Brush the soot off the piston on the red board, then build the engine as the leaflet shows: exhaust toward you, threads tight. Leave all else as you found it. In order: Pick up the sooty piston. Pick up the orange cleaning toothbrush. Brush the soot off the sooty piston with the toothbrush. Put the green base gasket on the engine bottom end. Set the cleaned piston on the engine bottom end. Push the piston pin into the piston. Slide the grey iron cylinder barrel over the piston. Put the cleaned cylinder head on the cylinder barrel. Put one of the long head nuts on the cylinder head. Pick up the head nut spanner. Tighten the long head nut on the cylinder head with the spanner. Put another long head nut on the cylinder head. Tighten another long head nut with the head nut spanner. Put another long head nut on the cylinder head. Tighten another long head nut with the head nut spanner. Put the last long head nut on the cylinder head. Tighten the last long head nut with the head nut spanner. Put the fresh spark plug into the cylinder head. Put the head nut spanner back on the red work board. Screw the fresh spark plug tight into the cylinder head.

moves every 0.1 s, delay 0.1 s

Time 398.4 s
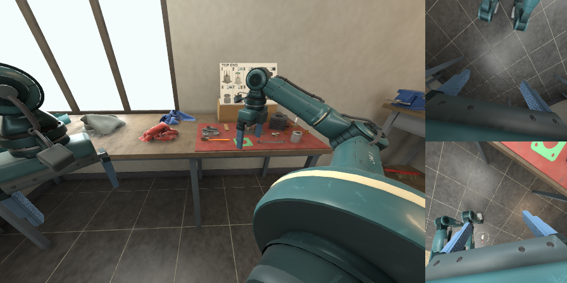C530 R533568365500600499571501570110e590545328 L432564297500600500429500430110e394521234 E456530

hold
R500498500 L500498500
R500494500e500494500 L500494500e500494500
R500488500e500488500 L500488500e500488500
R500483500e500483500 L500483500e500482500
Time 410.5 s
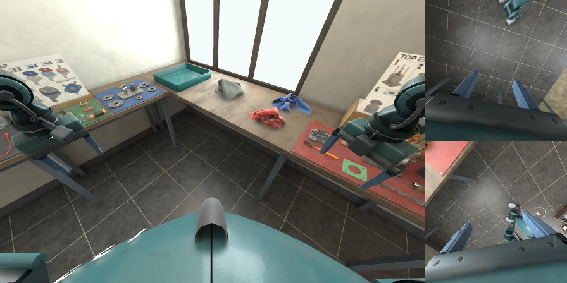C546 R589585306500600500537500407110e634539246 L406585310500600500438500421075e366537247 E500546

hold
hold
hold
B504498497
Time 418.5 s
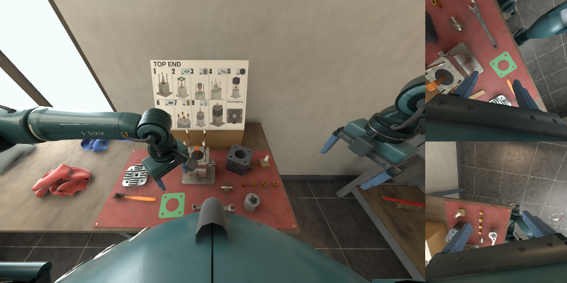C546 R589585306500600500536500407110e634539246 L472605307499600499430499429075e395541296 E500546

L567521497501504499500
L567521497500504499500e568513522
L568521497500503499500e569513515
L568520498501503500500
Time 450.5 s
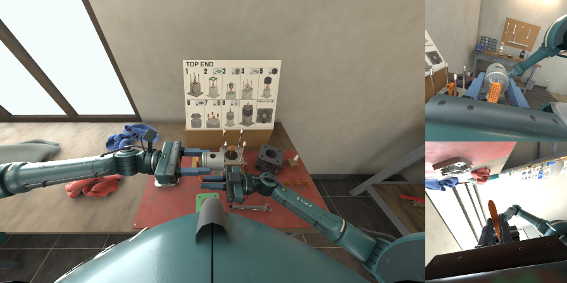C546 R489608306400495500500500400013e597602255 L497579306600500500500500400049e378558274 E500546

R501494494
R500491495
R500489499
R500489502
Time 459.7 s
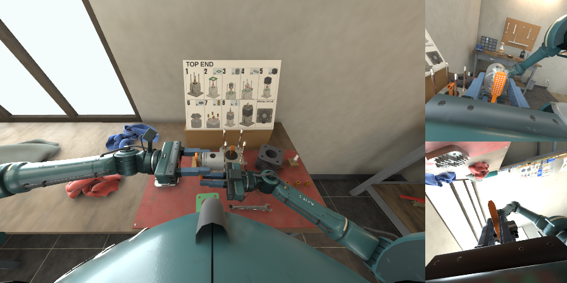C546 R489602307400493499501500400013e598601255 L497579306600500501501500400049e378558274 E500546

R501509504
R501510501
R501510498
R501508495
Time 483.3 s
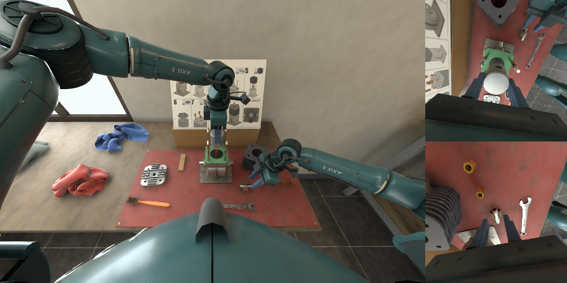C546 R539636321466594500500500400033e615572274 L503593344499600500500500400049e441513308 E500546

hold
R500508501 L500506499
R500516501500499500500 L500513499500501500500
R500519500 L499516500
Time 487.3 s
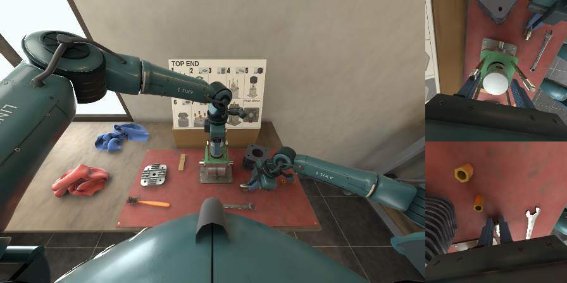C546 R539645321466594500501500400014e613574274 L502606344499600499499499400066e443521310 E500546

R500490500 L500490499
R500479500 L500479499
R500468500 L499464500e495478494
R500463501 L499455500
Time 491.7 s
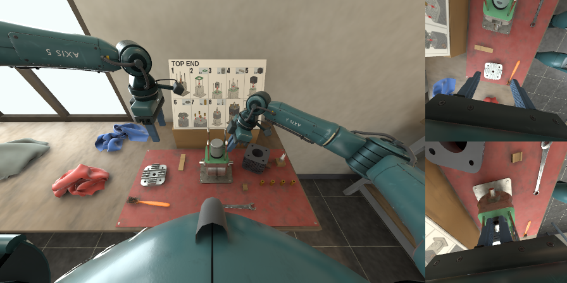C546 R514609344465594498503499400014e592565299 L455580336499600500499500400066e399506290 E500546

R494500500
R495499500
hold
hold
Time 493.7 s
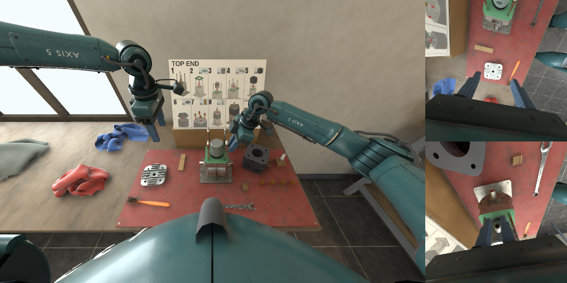C546 R516608344465594498504499400020e593565298 L455580336499600500499500400066e399506290 E500546

R500500500
hold
hold
R498500500
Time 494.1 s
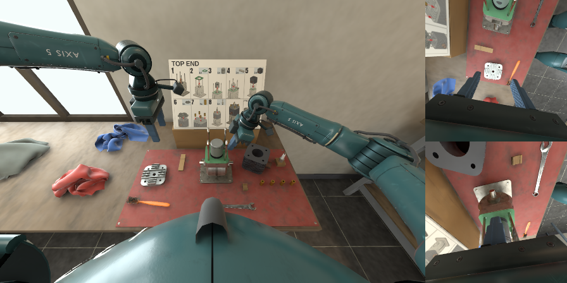C546 R515608344465594498504499400000e593565299 L455580336499600500499500400066e399506290 E500546

R496500500
R494500500
R494500500
R494500500
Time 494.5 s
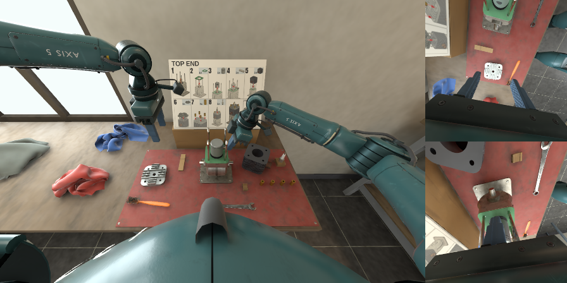C546 R514608344465594498504499400000e592565299 L455580336499600500499500400066e399506290 E500546

R494500500
R494500500
R495500500
R497500500
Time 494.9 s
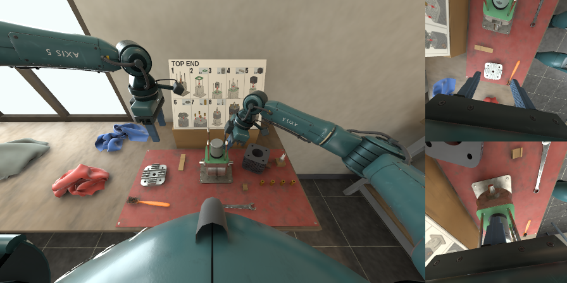C546 R511608344465594498504499400000e591565300 L455580336499600500499500400066e399506290 E500546

hold
hold
R509496500 L510499502
R518492500500500500540 L523498504
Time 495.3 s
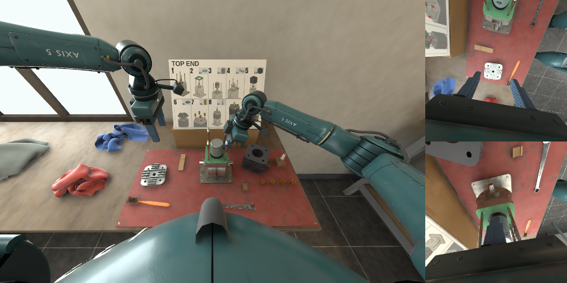C546 R511608344465594498504499400000e590565300 L455580336499600500499500400066e399506290 E500546

R528490501501499500540 L540496506499500500500
R531491500501497499540 L553495508498500500500
R527496501502494498540 L564495510e554498524
R519502503503491497540 L568495510498500500500e560499521
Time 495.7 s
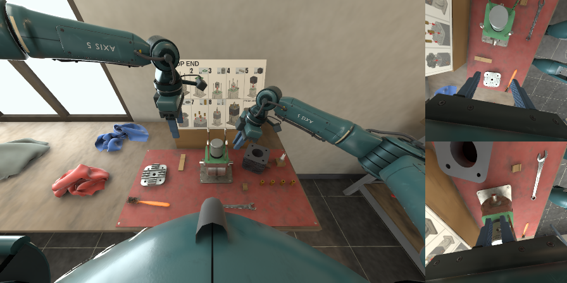C546 R522604344466594498506501400022e597563297 L473579339499600498499498400066e411505298 E500546

R516507505504486495540 L563495509e557503516
R517510506505482493540 L552496508499500499500e548506511
R520513507507477492540 L537501506
R524515508507473491540 L524509504
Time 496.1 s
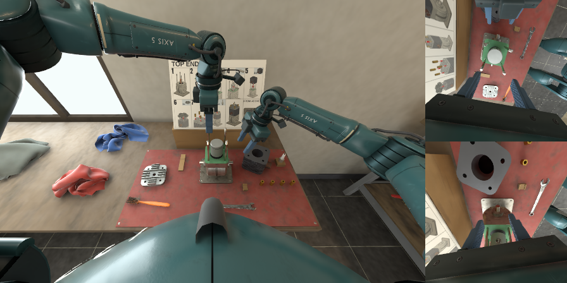C546 R530608346474597498529506404058e599562296 L498577343499600495499495400066e435506305 E500546

R527518510507470490540 L511521502
R527519510506468489538 L503530502
R526517509504470490500 L499535501
R523515508503473491500 L500536500
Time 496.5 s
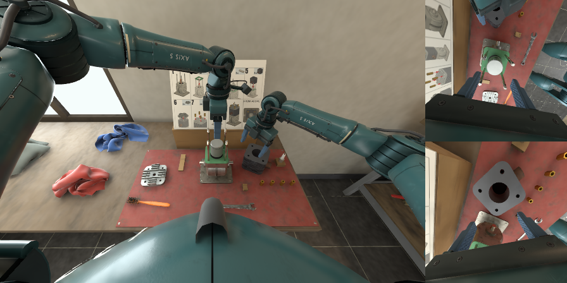C546 R541615350488599499568507427094e600560296 L502587344499600495499495400066e441511307 E500546

R519512507502478493500 L500535500
R515510506501482494500 L500535500
R511506504501487495500 L500530501
R507504502501491497500 L500524501500500500474
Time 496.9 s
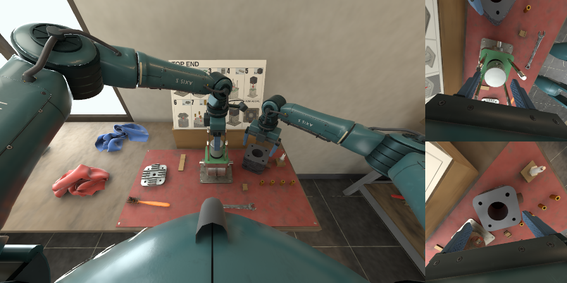C546 R548620353498600499587501451110e599560297 L502602344499600495499495400066e442519310 E500546

R504502501 L500513500
L500505499
hold
hold
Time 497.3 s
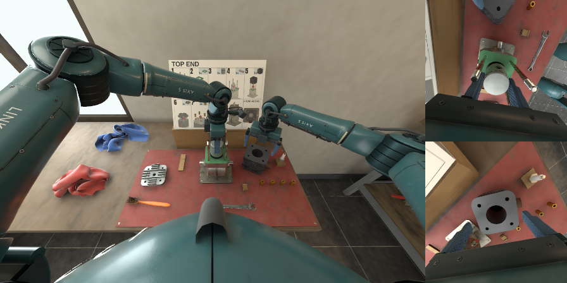C546 R550621354500600500590500456110e599560297 L502606344499600495499495400049e443523311 E500546

hold
hold
hold
L500500500501500500500
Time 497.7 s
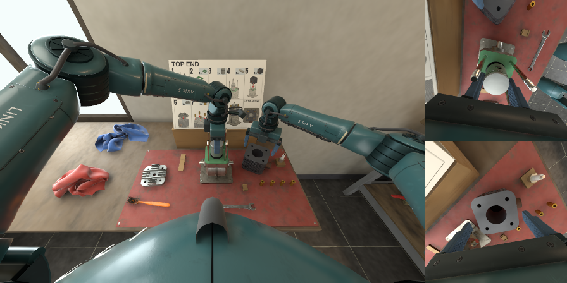C546 R550621353500600500590500456110e599560297 L502606344499600495499495400049e443523311 E500546

L500500500502500500500
L500500500502500500500
hold
hold
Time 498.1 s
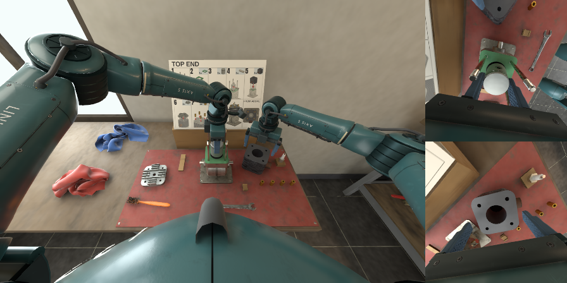C546 R550621353500600500590500456110e599560297 L503606344499600498499498400049e443522311 E500546

hold
hold
L499500500500500500517
hold
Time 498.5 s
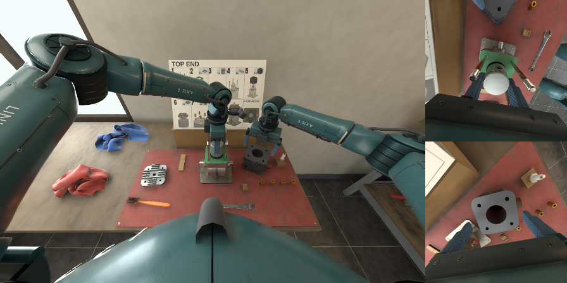C546 R550621353500600500590500456110e599560297 L503606344499600498499498400049e443522311 E500546

hold
hold
hold
hold
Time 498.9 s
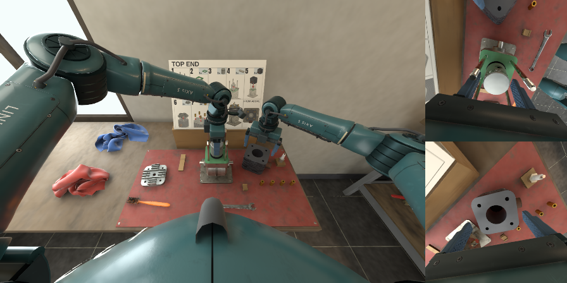C546 R550621353500600500590500456110e599560297 L502606344499600498499498400066e443522310 E500546

L500490500
L500478500e499485496
L501463500
L501454499
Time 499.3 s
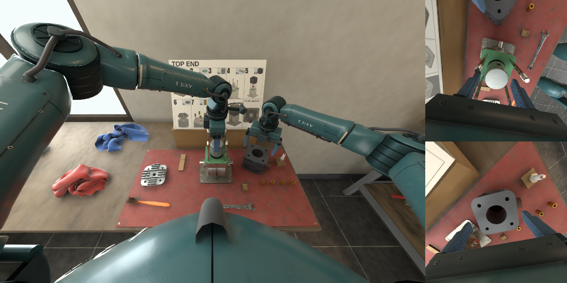C546 R550621353500600500590500456110e599559297 L502600344499600498499498400066e442519310 E500546

L498454499
L495462499500499500540
L488476498500499500540
L478489498500499500540
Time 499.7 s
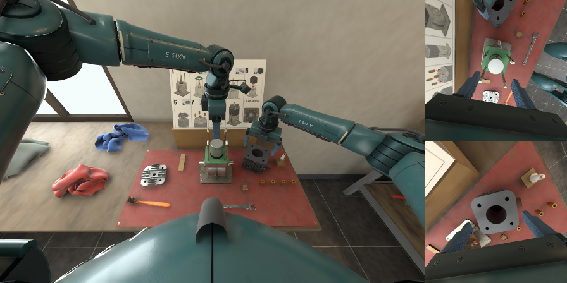C546 R550621354500600500590500456110e599560297 L501582344500600498500498400072e440510307 E500546

L465503497500499500533
L453513496500498500500e461497493
L443520494500498500500
L435522493501498500500
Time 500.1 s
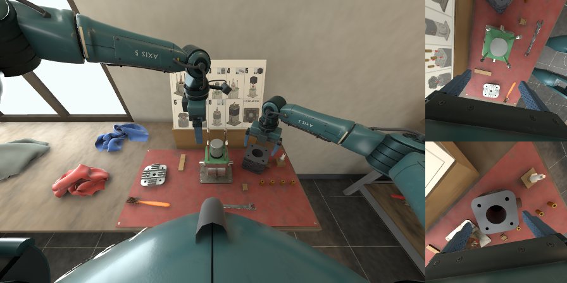C546 R550621353500600500590500456110e599560297 L485585342500600498502498400108e427508304 E500546

L431524493501497500500
L432524493500497500500
L433524493500498500500e449520476
L435524493500498500500e450528474
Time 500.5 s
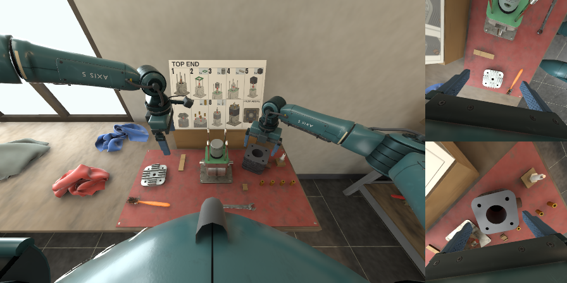C546 R550621353500600500590500456110e599560297 L457595339500600500506500400110e405511297 E500546

L443528494500498501500e459531477
L455533496500498501500e471527482
L469543497e483530491
L481551499500499500500
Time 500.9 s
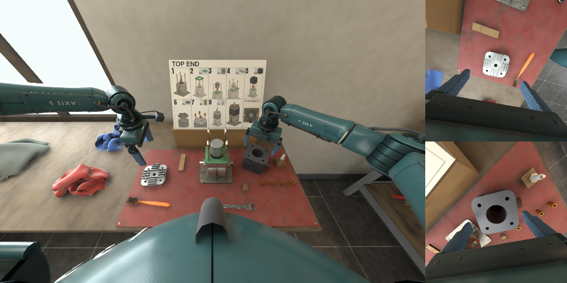C546 R550621354500600500590500456110e599560297 L435607336500600500509500400110e387522287 E500546

L491554500
L497551500
L500539500
L501527500
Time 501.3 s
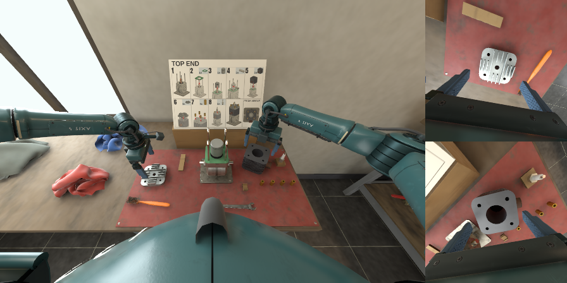C546 R550620353500600500590500456110e599559297 L431629336500600499509499400110e386534289 E500546

L501513501
L500504500
hold
hold
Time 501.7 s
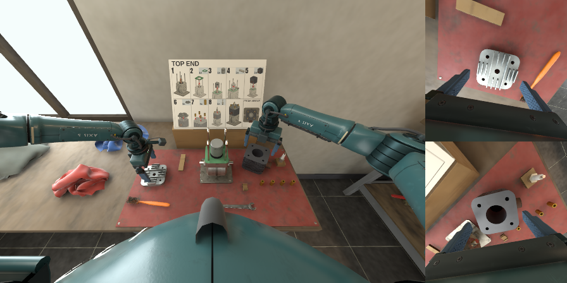C546 R550620353500600500590500456110e599559297 L431634336500600500509500400110e388538290 E500546

hold
hold
hold
R500509501 L500509499
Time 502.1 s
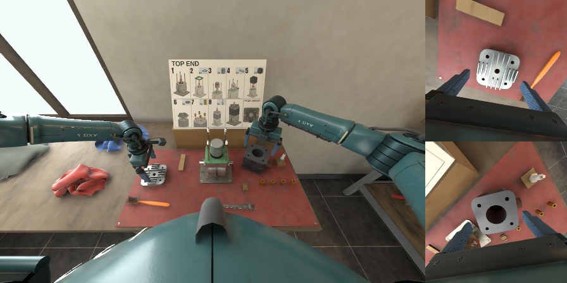C546 R550620353500600500590500456110e599559297 L431634336500600500509500400110e388537290 E500546

R501518502500499500500 L500519499
R501524501 L500524499
R501524501 L500523499
R500523500 L500521499
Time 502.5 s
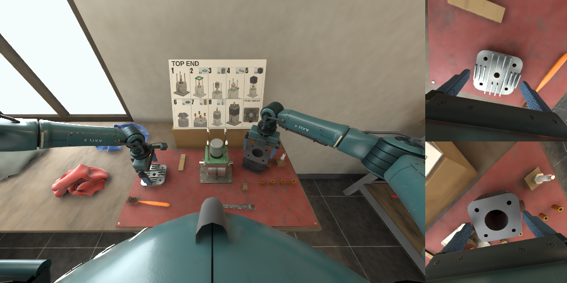C546 R550628354500600500590500456110e598562297 L431641335500600500509500400110e389541291 E500546

R500519500 L500518500
R500511500 L500511500
hold
R500500500 L500500500
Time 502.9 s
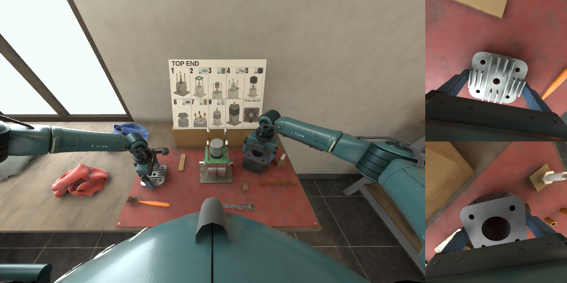C546 R550634354500600500590500456110e597565296 L431648335500600500509500400110e391545293 E500546

hold
R500500500500500500482 L500500500500500500482
hold
hold
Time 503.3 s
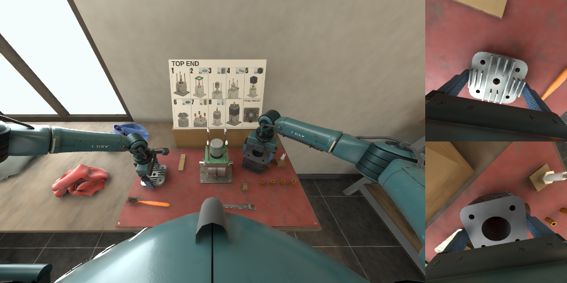C546 R550635354500600500590500456104e597565296 L431648335500600500509500400104e391545293 E500546

hold
hold
hold
R500489500 L500490500
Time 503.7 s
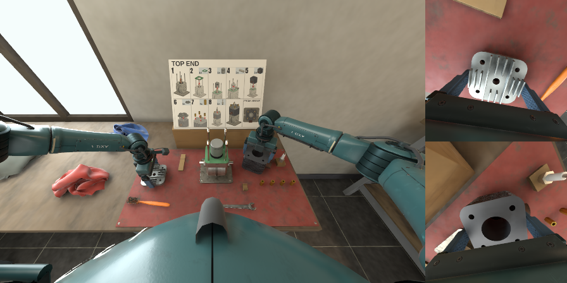C546 R550635354500600500590500456104e597565296 L431648335500600500509500400104e391545293 E500546

R500478500 L500481500
R499464501500501500500 L501472500501498500500
R498454502501502500500 L501469499501496500500
R498443501501505500500 L501472499500492500500
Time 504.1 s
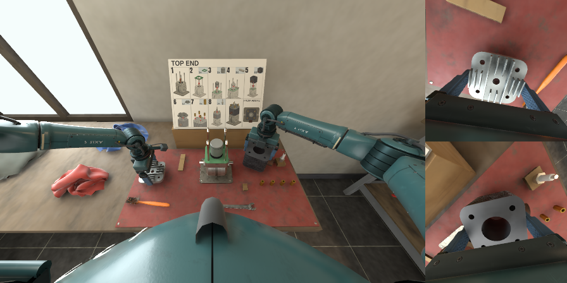C546 R550627353500600499590500456104e598563296 L431640335500600500511500401104e389542291 E500546

R499437500501509500500 L502477499500488500500
R499427500501513500500 L504476498500483500500
R499423499500516500500 L504472497500479500500
R499418500501517501500 L506465497500473499500
